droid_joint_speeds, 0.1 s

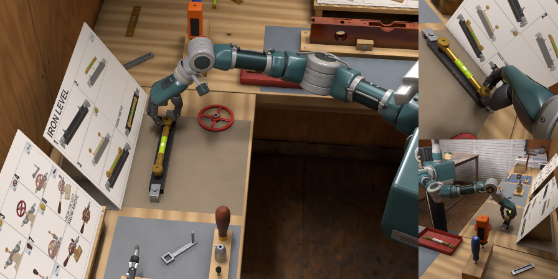R joints 86 16 -67 49 78 -67 -10, 747 -27 63, 0 -1 -100, 77 64 0, 22, tips 15 28 125, 24 66 126, 6 64 126, -10 40 66, -21 39 60. Torso joints 565. Base. Camera 29 1102 1426, 31 -60 -74, -89 -45 -1

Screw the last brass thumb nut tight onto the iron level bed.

[-0.01, 0.07, -0.03, 0.17, -0.09, 0.03, 0.32, 0.94, 0.012, 0.063, -0.019, -0.003, -0.022, -0.010, 0.000, -0.023, -0.011, 0.000, -0.001, -0.032, 0.008, 0.000, -0.021, 0.000, 0.000, 0.000, 0.00]
